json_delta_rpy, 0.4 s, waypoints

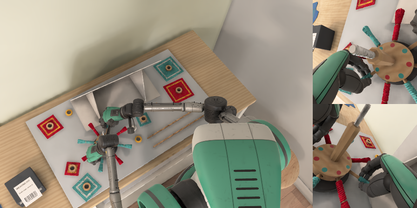R 541 111 858, 9 15 -98, 60 78 18, 8, tips 14 35 124, 23 58 125, 7 58 125, -10 43 56, -22 42 51. L 419 216 859, -25 -17 -95, -60 -74 29, 7, tips 15 -35 124, 23 -56 125, 7 -56 125, -10 -43 56, -22 -42 51. Base. Camera -45 374 2261, 35 -33 -88, -57 -82 8

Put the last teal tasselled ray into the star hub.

{"right": {"position": {"x": -0.7, "y": 1.3, "z": 0.7}, "rotation": {"roll": 0.1, "pitch": 0.2, "yaw": 0.2}, "grip": 0.00, "thumb": {"thumb_x": 2.9, "thumb_y": 13.0, "thumb_z": -4.0}, "index": {"index_x": -1.0, "index_y": -5.0, "index_z": -2.0}, "middle": {"middle_x": -1.0, "middle_y": -7.0, "middle_z": -3.0}, "ring": {"ring_x": -0.1, "ring_y": 0.2, "ring_z": 0.0}, "little": {"little_x": 0.7, "little_y": -0.8, "little_z": 0.5}}, "left": {"position": {"x": -1.0, "y": 0.5, "z": 0.1}, "grip": 0.00, "thumb": {"thumb_x": 4.8, "thumb_y": -27.8, "thumb_z": -11.9}, "index": {"index_x": -2.5, "index_y": 13.1, "index_z": -5.3}, "middle": {"middle_x": -1.3, "middle_y": 10.3, "middle_z": -5.3}, "ring": {"ring_x": -0.1, "ring_y": -0.2, "ring_z": -0.1}, "little": {"little_x": 0.4, "little_y": 0.0, "little_z": -0.2}}, "base": {"forward": -0.3, "left": 0.0, "turn_left": 0.0}}
